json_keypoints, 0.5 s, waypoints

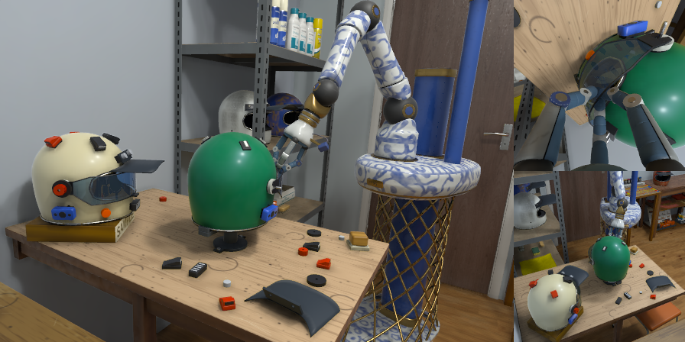R 540 -89 224, 42 -24 -87, 83 -29 48, 2, tips 0 -12 147, 6 4 146, -7 4 147. Base. Camera 1253 651 429, -63 -74 -21, -77 64 5
{"arm": {"points": [488.5, -59.9, 328.1, 530.3, -85.8, 218.1, 548.8, -92.3, 228.9], "thumb": [0.0, -12.3, 146.7], "index": [5.7, 4.4, 146.3], "middle": [-6.7, 4.5, 147.3]}, "base": [0.0, 0.0, 0.000]}

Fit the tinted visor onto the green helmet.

{"arm": {"points": [496.3, -56.9, 326.6, 540.0, -83.0, 217.4, 556.4, -88.7, 227.2], "thumb": [0.0, -4.7, 143.9], "index": [-0.2, 0.4, 142.4], "middle": [0.8, -0.4, 142.8]}}
